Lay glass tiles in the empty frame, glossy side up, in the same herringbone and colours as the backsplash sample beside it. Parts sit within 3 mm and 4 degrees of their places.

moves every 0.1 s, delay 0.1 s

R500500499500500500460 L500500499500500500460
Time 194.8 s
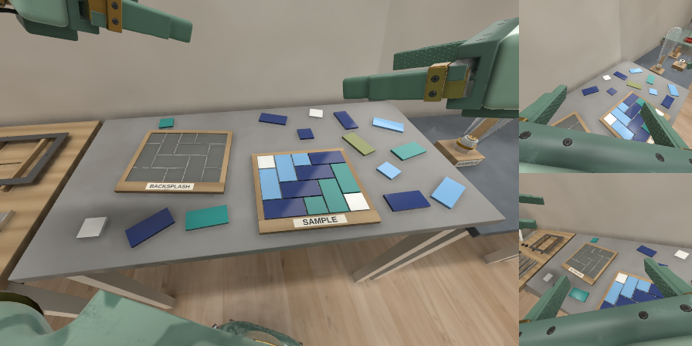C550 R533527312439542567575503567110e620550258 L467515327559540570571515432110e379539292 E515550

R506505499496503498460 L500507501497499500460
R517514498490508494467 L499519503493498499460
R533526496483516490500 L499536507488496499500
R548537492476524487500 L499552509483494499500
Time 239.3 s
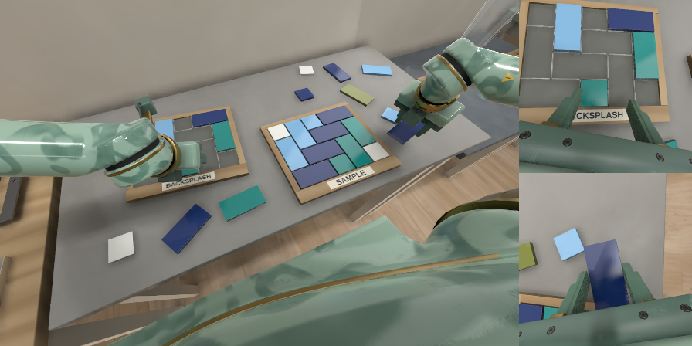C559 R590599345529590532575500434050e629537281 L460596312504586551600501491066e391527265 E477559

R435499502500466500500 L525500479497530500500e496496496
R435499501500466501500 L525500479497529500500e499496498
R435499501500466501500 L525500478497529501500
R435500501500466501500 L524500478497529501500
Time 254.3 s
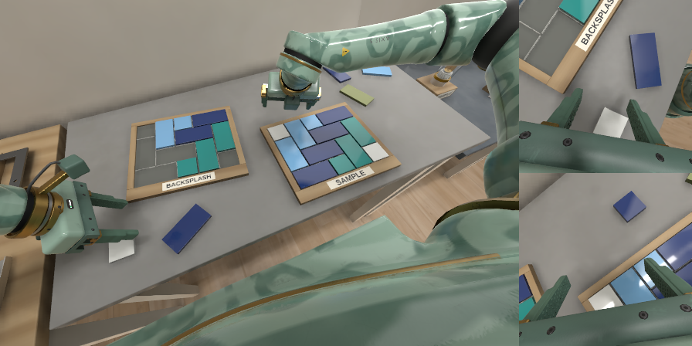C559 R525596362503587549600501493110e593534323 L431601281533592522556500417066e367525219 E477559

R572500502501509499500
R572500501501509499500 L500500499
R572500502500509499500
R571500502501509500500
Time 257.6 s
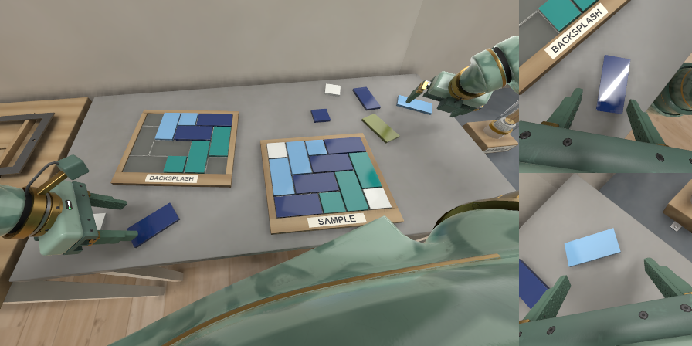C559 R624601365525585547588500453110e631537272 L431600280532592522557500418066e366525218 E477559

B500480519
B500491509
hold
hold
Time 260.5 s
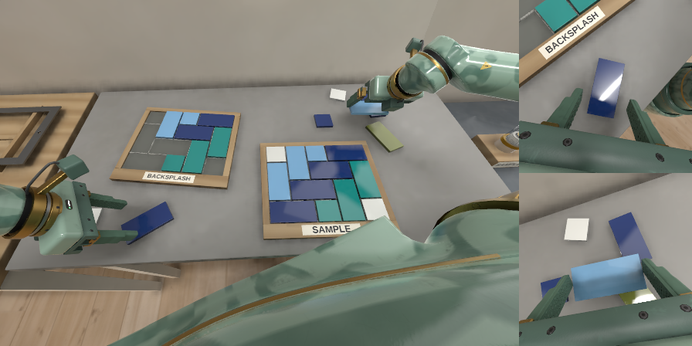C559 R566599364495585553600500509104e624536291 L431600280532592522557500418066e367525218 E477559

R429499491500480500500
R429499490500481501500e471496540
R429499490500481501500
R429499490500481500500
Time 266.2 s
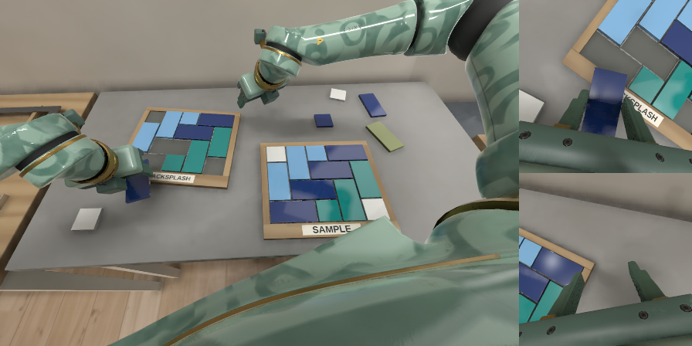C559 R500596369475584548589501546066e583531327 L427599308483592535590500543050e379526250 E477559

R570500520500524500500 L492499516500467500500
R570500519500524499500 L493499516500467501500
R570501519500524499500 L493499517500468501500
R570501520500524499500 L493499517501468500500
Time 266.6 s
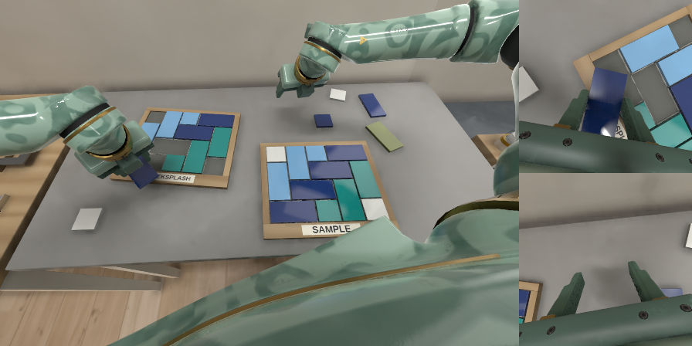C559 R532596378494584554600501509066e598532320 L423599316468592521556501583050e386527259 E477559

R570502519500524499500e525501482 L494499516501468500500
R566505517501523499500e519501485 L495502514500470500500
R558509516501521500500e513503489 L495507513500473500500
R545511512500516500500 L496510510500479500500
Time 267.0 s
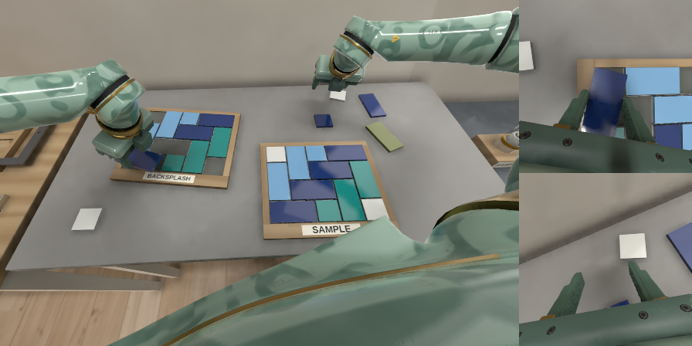C559 R558599385511584553598501478066e606533313 L421601322462592506517500599050e394530267 E477559

R530509508500510500500 L497509507501486501500
R516505503500505499500 L499505503501493501500
R506502501
R501500499500501500500 L500499500500500500500
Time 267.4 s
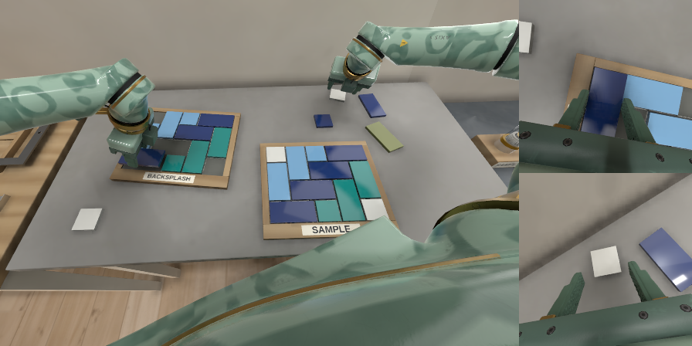C559 R564602387515584552596500472066e608534312 L420604323461592503508500600050e397532269 E477559

hold
hold
R502506509 L499502499
R504513518 L497504498500499500500
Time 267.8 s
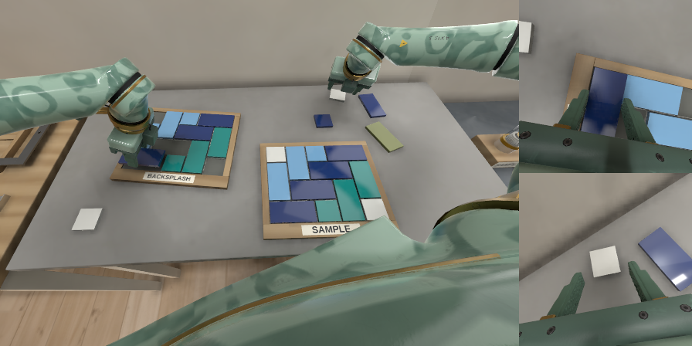C559 R565603389515584552596500471066e607534313 L420604323461592503508500600050e396533269 E477559

R504518518 L497505498
R503517513501500499500 L499505499
R502513506 L500505499
R501508502 L500506499
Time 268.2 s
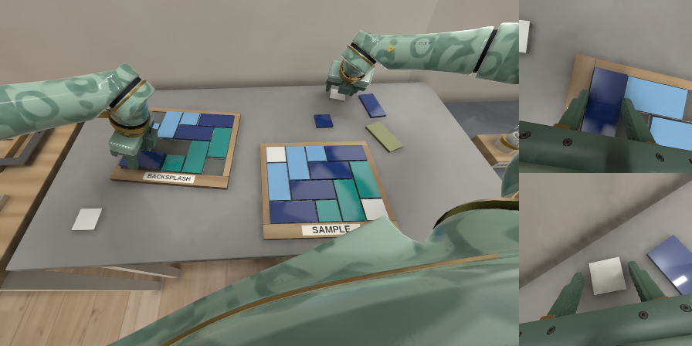C559 R566610394516584552596500471066e603537316 L419607323461592502507500600050e396534269 E477559

R500503501
hold
hold
hold
hold
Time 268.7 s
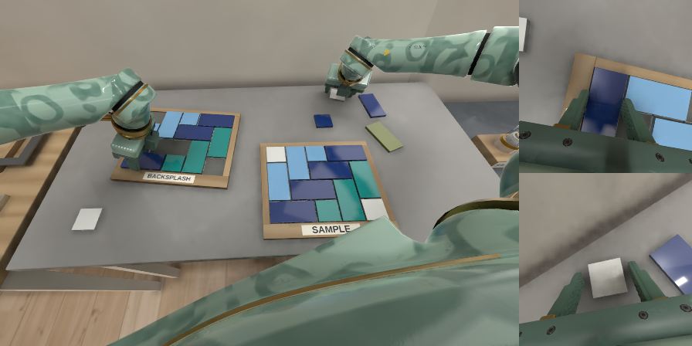C559 R566611394516584553596500471066e603538316 L419607323461592502507500600050e396535269 E477559

R500500499
hold
hold
R500499499
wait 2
L501499500
R500499499500500500479 L501500500500500500510
L501500499500500500507
hold
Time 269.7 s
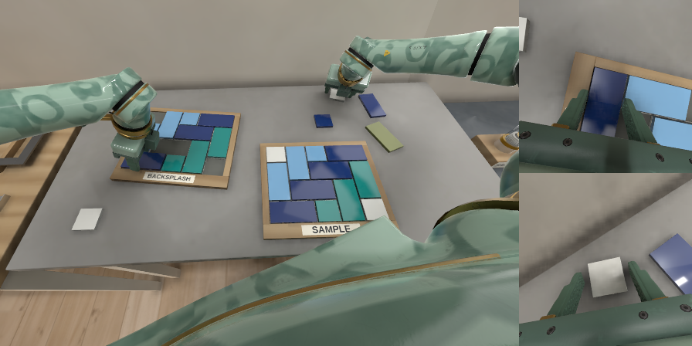C559 R566610394516584553596500471049e603538316 L419607323461592502507500600058e396535269 E477559

R500500500
R500498500 L500498500
R500492500 L500491500
R498484498500499500500 L500484498
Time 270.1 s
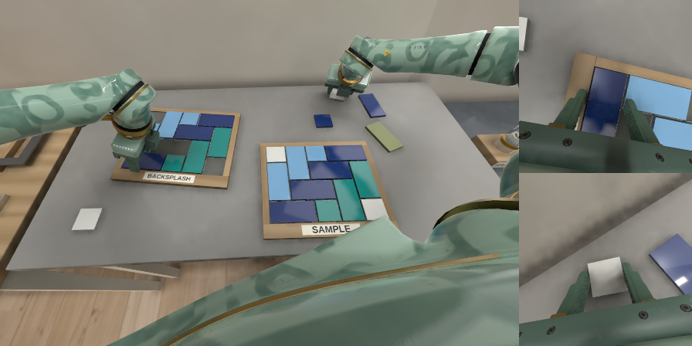C559 R566609394516584552596500471049e603537315 L420605323461592502507500600057e396534269 E477559

R489476491500494500500 L496476489500499500500
R477472483500488500500 L491474477500499501510
R462478472500481500500 L485480463500497501500
R450488463500475500500e505494496 L480491452500496502500
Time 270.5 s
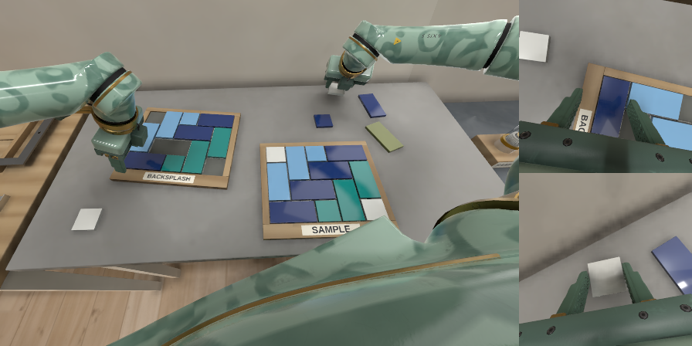C559 R557600388508584554599500487049e606534313 L416597314460592502505500600067e390527263 E477559

R445495458500471500500e504496497 L478497446500496502500
R444498457500470501500e500498500 L478501445499496502500
R443499457500470501500e495499504 L481504451499496502500
R443500457499470500500e490498509 L484510458499496502500
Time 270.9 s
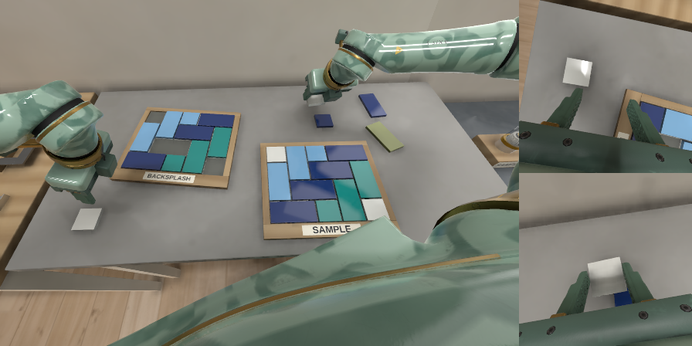C559 R534599371485583553596500528049e606533314 L408597293457591500500500600067e378526249 E477559

R443501457499470500500 L488510470
R443501457500470500500 L492509481
R443500457500470500500 L497504491
R444500456499470500500e473497518
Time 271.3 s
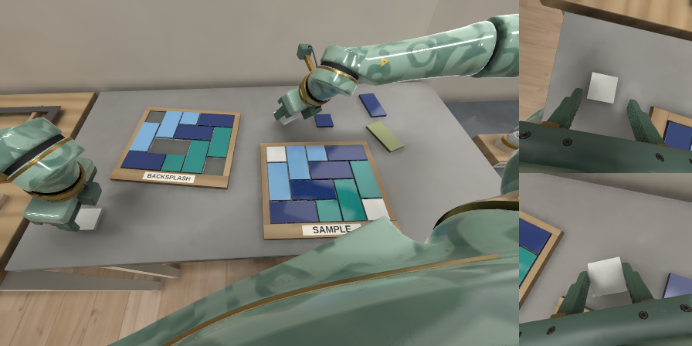C559 R508598351463584540573499569049e599533319 L405600284457590499498500600067e375527243 E477559

R444500456499470501500e467495519
R444500456499470501500 L500500500500499500500
R444502456500470500500
R445503457500470500500
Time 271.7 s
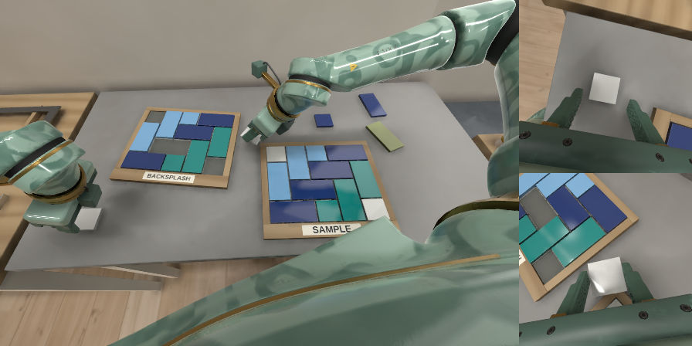C559 R488599335451584524543500590049e584531327 L405600284457590498497500600067e375527243 E477559

R450507460500473500500e454503514
R458510466499477501500e459503510
R470510475499484501500
R482509485499490501500
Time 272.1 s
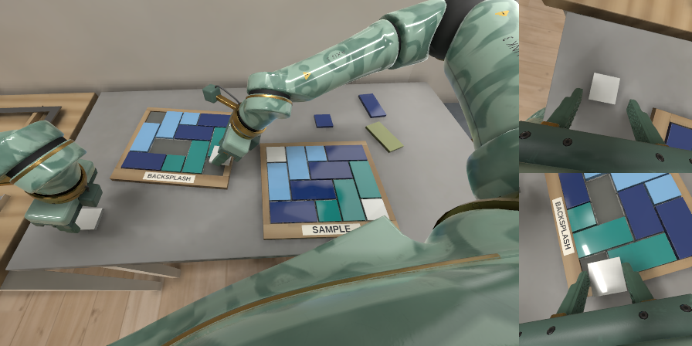C559 R470603321446584505510500599049e568533331 L405600284457590498497500600067e375528243 E477559

R491505493500495500500
hold
hold
hold
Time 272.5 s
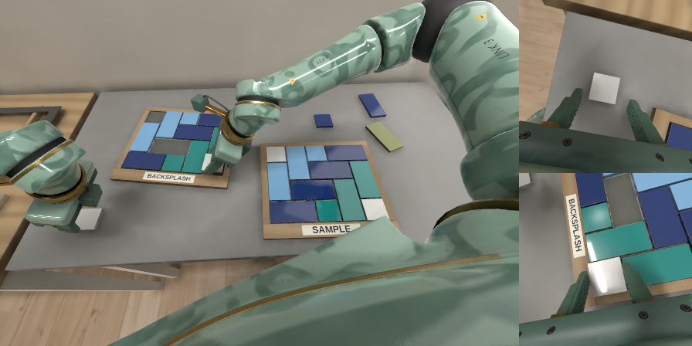C559 R468604320446584504507500600049e565534332 L405600284457590498497500600067e375528243 E477559

R500501500 L492507499
R499502500 L484515498500500501500
R499504499 L484519498
R500504499 L489518499
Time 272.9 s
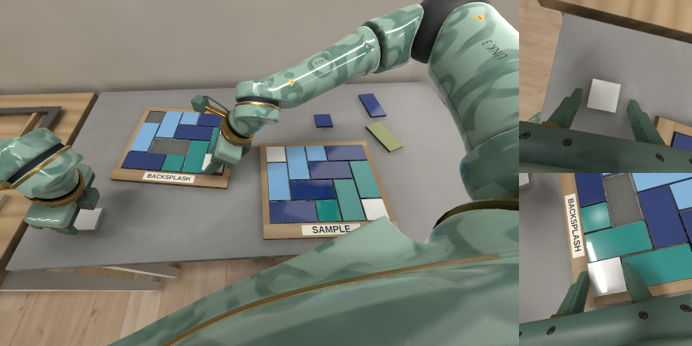C559 R468605320446584504507500600049e565534332 L399606284456590498497500600067e374530241 E477559

R501505499 L494514499
R500505500 L498509499
R500504500 L500505499
hold
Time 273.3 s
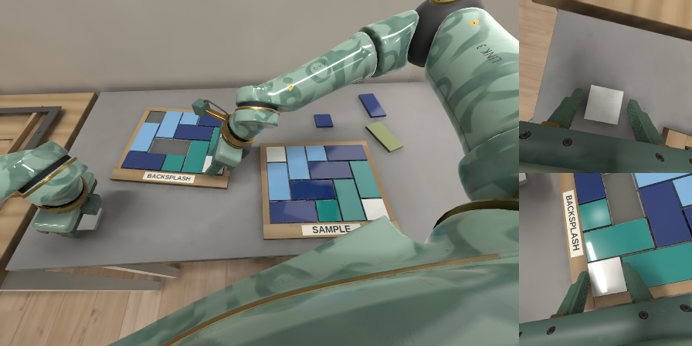C559 R468607320446584504507500600049e564536332 L398610284456590498497500600067e373533240 E477559

hold
R500499499
R500499499500500500510 L500499500500500500479
R500499499500500500507
hold
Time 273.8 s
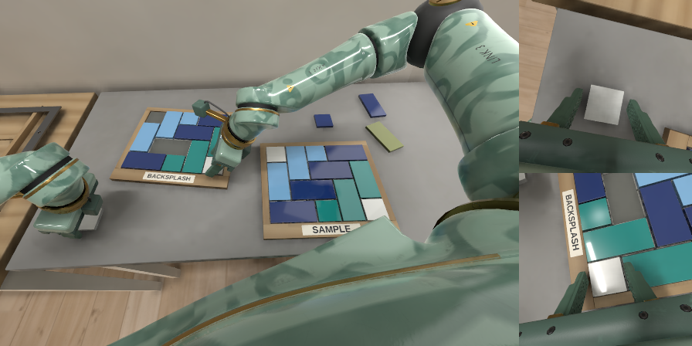C559 R468607320446584504507500600059e564536332 L398610284456590498497500600049e373533240 E477559

hold
R500498500 L501498499
R500492500 L501492499
R503484501500501500500 L501484501
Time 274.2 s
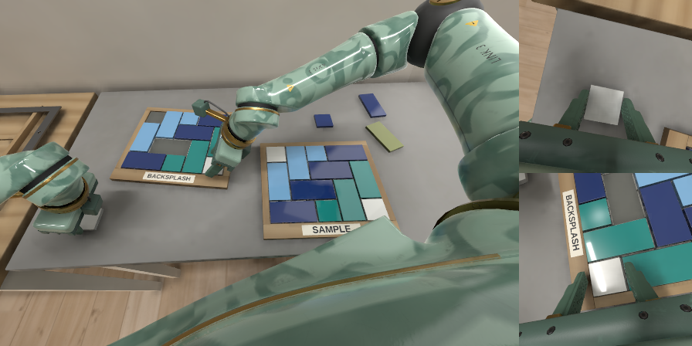C559 R468605320446584504508500600056e564535332 L398608284456590498497500600049e373532240 E477559

R513476505500504500500 L502476510500506500500
R526474510500508500510 L505473522500513500500
R542480519500513499500e544485490 L509478536500521500500
R555489525500517499500e552490484 L511487547500527500500e512489519
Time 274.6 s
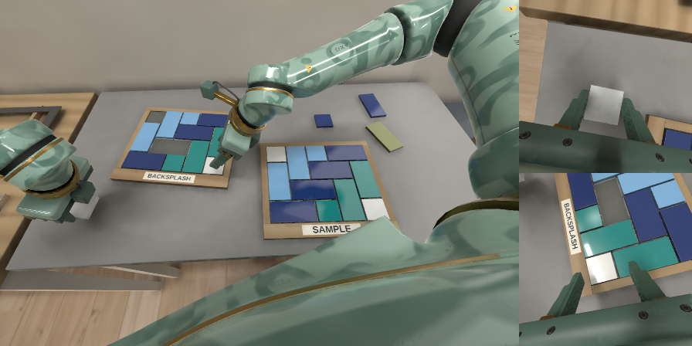C559 R478596324447584510518500598066e576529330 L400600292456590506513500599049e375527242 E477559

R562496528499520498500 L513494553501531500500
R563499528499520498500 L513497554501532500500
R563501528499520498500 L513500553501532500500
R563501529500520498500 L513500553501531500500
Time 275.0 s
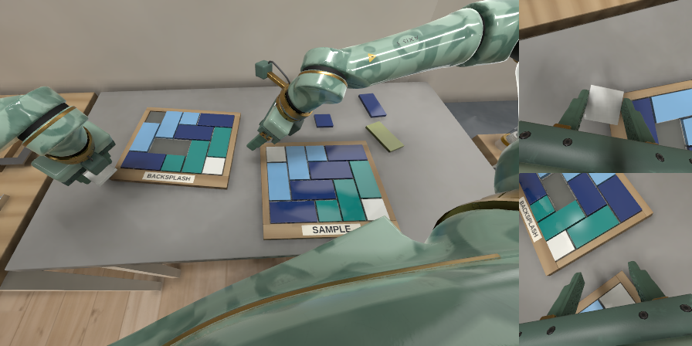C559 R507595337454585524548501588066e599530319 L406598317464590525559501580049e380526250 E477559

R563501529499521498500e543504465 L514500553501531500500
R564500529499521498500e539505463 L515499553501532499500
R564500529499520498500e533506464 L514499553501532499500
R564501528499520498500 L514500552501532500500
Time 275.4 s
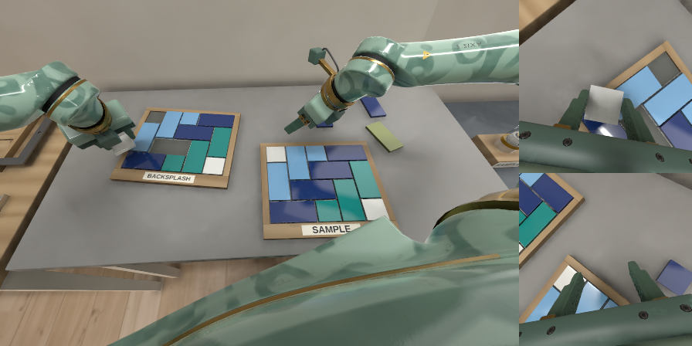C559 R533595349465587535571500571066e616532304 L411598339479590538588500547049e385528258 E477559

R564501529499521499500 L514501552501532500500
R565500529499521499500 L514502551501531500500
R565500529499520499500 L512506546501528500500
R564501528499520498500 L510511539501524500500
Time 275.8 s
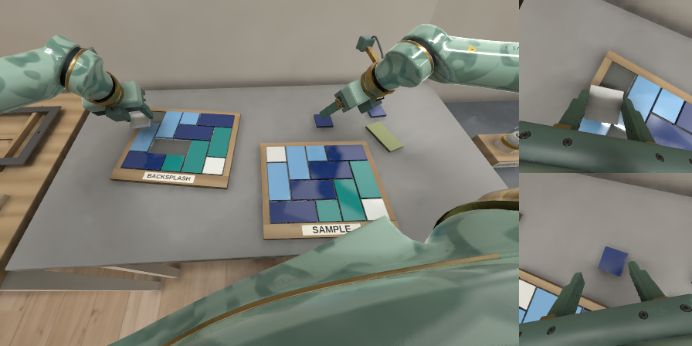C559 R559595361476588542588501548066e624535291 L416600359497590543600501506049e394534267 E477559

R564502528498520498500 L507511528501517500500
R563503528499520499500 L505508517501510500500
R558507525499518499500 L502504507501505500500
R549510521499516499500
